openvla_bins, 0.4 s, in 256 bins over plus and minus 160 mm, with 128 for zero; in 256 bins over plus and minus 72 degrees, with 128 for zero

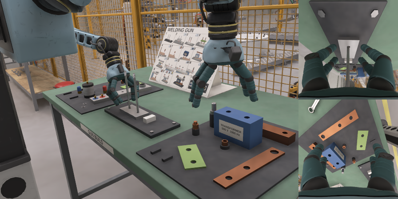R 169 -7 624, 9 94 33, -99 10 -3, 112, tips 19 -66 131, 19 66 131, -19 66 131, -19 -66 131. L -85 -3 1019, 35 93 -11, 82 -25 51, 55, tips 19 36 131, 19 -35 131, -19 -35 131, -19 35 131. Base. Camera 381, -9 -94 -33

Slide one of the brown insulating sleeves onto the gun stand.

128 128 128 128 128 128 255 128 128 128 128 128 128 128 128 128 128 128 128 127 117 145 131 127 130 134 128 125 128 128 131 128 128 131 128 128 125 128 128 128 128
